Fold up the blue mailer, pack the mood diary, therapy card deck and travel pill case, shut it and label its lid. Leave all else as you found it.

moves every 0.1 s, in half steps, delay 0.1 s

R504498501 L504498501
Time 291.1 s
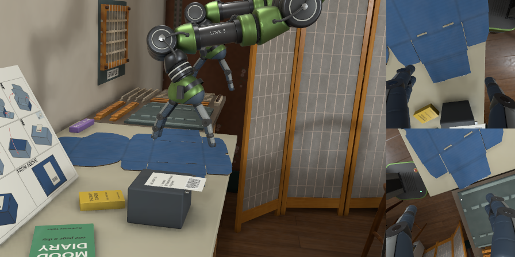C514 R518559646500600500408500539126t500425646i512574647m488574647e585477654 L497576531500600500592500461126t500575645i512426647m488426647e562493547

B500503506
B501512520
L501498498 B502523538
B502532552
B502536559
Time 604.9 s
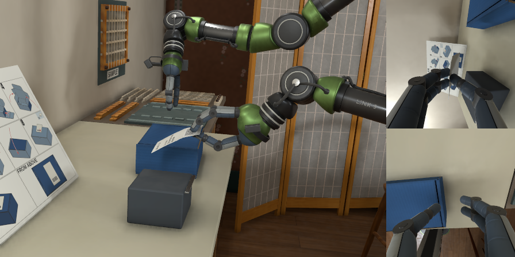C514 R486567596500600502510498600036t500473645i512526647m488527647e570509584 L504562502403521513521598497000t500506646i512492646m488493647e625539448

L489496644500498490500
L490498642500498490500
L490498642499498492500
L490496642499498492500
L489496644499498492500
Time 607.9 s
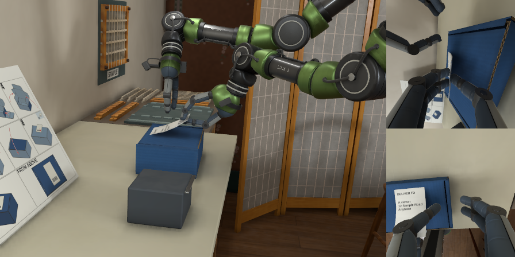C514 R484569587500600502510498600036t500473645i512526647m488527647e569510579 L499572564416554510554584493000t500506646i512492646m488493647e589526491

R484510406 L505512497498500473500
R491512427 L507510498497500478500
R496508456 L506508499499500482500
L504506498499500489500
hold
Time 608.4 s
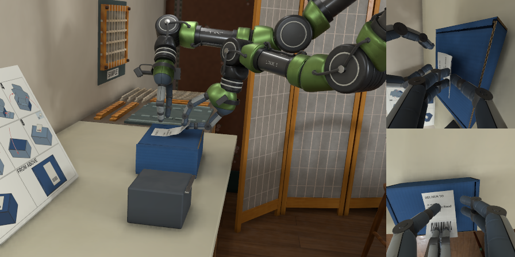C514 R481571572500600502510498600036t500473645i512526647m488527647e568510573 L500575564427568509567574492000t500506646i512492646m488493647e584523494

hold
hold
hold
hold
hold
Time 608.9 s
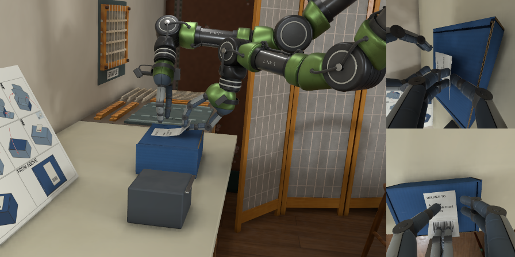C514 R481571572500600502510498600036t500473645i512526647m488527647e568510573 L500575564428569509568573491000t500506646i512492646m488493647e584523494

L504498498i500504498m500503499
R502496497
hold
L502498497
hold
hold
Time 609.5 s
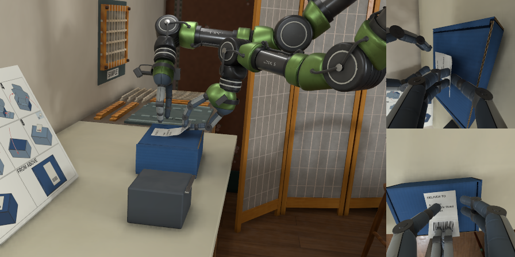C514 R481571571500600502510498600036t500473645i512526647m488527647e568510573 L500575564428569509568573491000t500506646i512492646m488493647e584523494

R504500488486502502500
R504504475473502502500
R505506468462502503500 L502500497500500497500
R504506465459502504500 L504502498499500494500
R506506464458502505500 L504502498501500493500
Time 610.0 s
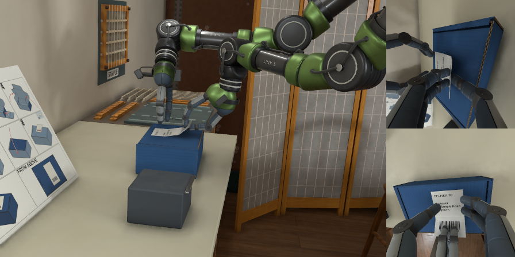C514 R481572568499599487510513599036t500473645i512526647m488527647e568510575 L500576564428569509569572491000t500506646i512492646m488493647e584523494

R504508465461502505500 L504502498501500493500
R504512475472500503500 L504502498
R504518485
R503522492494500501500 L504500498500500497500
R505524497
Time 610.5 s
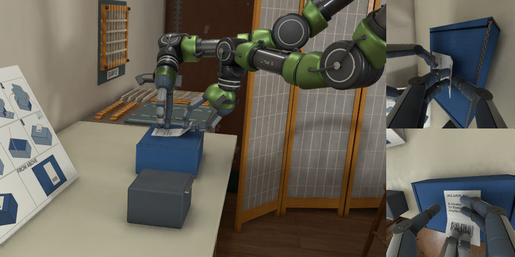C514 R481576562496594466510534594036t500473645i512526647m488527647e568509578 L501576564431572509571569491000t500506646i512492646m488493647e583522494

R505516497
hold
hold
Ri500503501
Ri500504501m500502501
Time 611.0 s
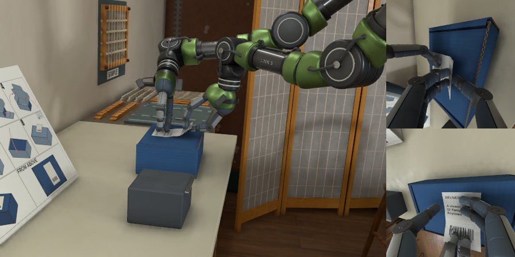C514 R481577562496594467511534594035t500473645i512524646m488525646e567508578 L501577564432572508572569491000t500506646i512492646m488493647e583522495

hold
Ri500505501m500503501 L501496498t500498499i500502499m500502499
L500494497t500499500i500501500m500501500
Ri500506501 Lt500502500i500498500m500498500
Ri500506502 L497494498t500503500i500497500m500497500
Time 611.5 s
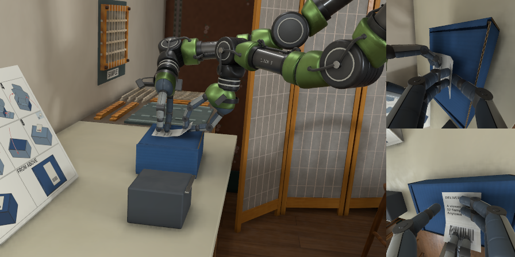C514 R481577562496594467511534594035t500473645i512525646m488526646e567508578 L501576564432572508572569491000t500507646i512492646m488492647e583522495

Rm500503502 L498494499t500504500i500495500m500495500
Ri500507502 L498494499t500510500i500491500m500492500
Rm500504502 L500494497t500512499m500492499
L500494497t500511499i500496500
L507494498t500508499
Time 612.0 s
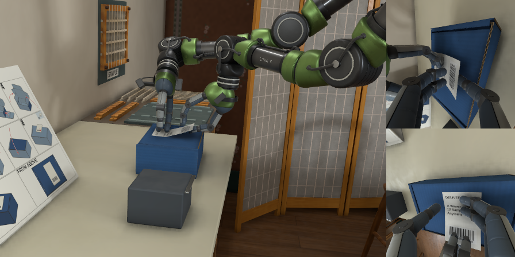C514 R481577562496594467511534594035t500473645i512525646m488526647e567508578 L500575564431572508572569491019t500519645i512483646m488484647e582521495

Ri500507502 L521494496m500499500
Ri500508502 L532496495
Rm500505501 L541496494t500501499
L542494495t500500499i500500501
Ri500509502 L545492495t500499500
